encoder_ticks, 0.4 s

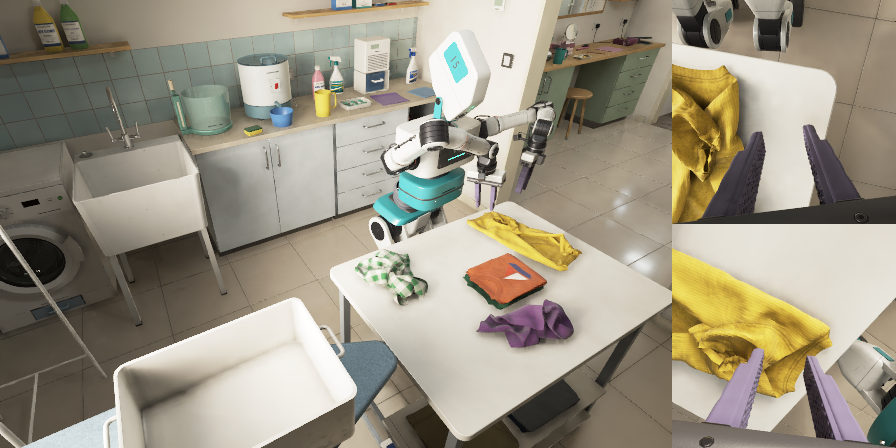R joints 131 16 -112 122 -60 53 164, 304 23 107, 3 21 -98, -95 -30 -9, 43. L joints 115 67 -97 131 -69 91 76, 320 234 119, -2 -10 -99, -20 98 -10, 42. Torso joints 260. Base. Camera 1045 -1205 952, -68 46 -57, 58 82 -3
3542,2225,778,3432,1364,2647,3914,43,3355,2812,943,3538,1263,3082,2910,42,260,0,0,2048

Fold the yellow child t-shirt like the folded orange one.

3548,2234,763,3456,1362,2623,3968,43,3345,2791,935,3559,1261,3045,3129,45,260,0,0,2048
